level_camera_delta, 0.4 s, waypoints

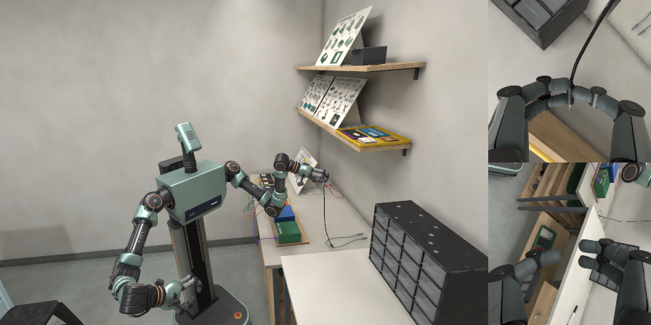R -223 730 670, 59 58 56, 42 -81 41, 21, tips 0 -20 129, 12 19 130, -12 18 131. L 356 542 1112, 90 41 -15, -17 64 75, 3, tips 0 12 130, 12 -7 130, -12 -9 131. Base. Camera 1800, -3 35 93, 100 8 0

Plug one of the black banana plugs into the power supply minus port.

R500500500t500500500i500500500m500500500 L477458498514504486497t500489493i500507495m500510494 B500500500
